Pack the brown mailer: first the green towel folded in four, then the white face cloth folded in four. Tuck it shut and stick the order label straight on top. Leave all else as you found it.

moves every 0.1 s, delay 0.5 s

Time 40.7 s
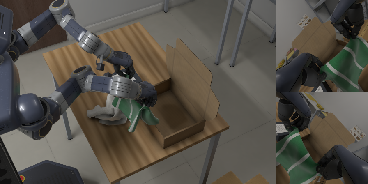C548 R507774481508600504566492574000t518539624i521554627m504549625r488547622l472549609e446766505 L488775517507600505401508486001t517455622i521434624m503445628r487445622l473443609e417737579

hold
hold
hold
hold
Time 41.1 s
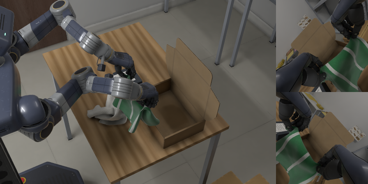C548 R506774482508600504566492575000t518539624i521554627m504549625r488547622l472549609e446766504 L487775519508600504401508486001t517455622i521434624m503445628r487445622l473443609e417737579

hold
hold
hold
hold
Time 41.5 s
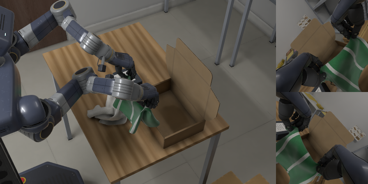C548 R507774481508600504566492574000t518539624i521554627m504549625r488547622l472549609e446766504 L488775518508600505401508486001t517455622i521434624m503445628r487445622l473443609e417737579

hold
hold
hold
hold
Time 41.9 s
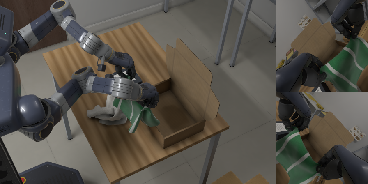C548 R507774482508600504566492574000t518539624i521554627m504549625r488547622l472549609e446766504 L487775518508600505401508486001t517455622i521434624m503445628r487445622l473443609e417737579

hold
hold
hold
hold
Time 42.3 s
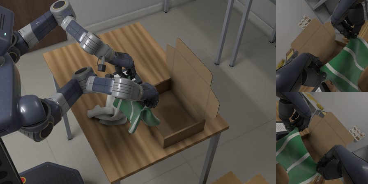C548 R507774482508600504566492574000t518539624i521554627m504549625r488547622l472549609e446766504 L487775518508600505401508486001t517455622i521434624m503445628r487445622l473443609e417737579

hold
hold
hold
hold
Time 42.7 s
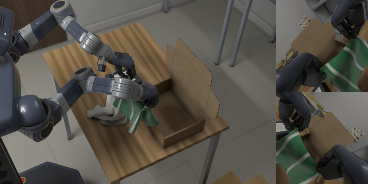C548 R507774482508600504566492574000t518539624i521554627m504549625r488547622l472549609e446766504 L487775518508600505401508486001t517455622i521434624m503445628r487445622l473443609e417737579

R501505498e498497502 L501505499
R504512498e495494504 L503511498
R507520498e493492505 L507518499
R511525498e493489505 L510522500
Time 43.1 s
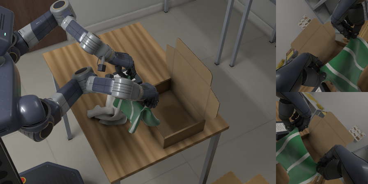C548 R507774482508600504566492574000t518539624i521554627m504549625r488547622l472549609e446766504 L487775518508600505401508486001t517455622i521434624m503445628r487445622l473443609e417737579

R516526502501499499500e495492504 L515524503500499499500
R520524506501499498500e500501500 L520522507500499498500
R525521511501500497500e502509498 L525520512501500497500
R528519514501501497500e505510496 L528519516502500496500
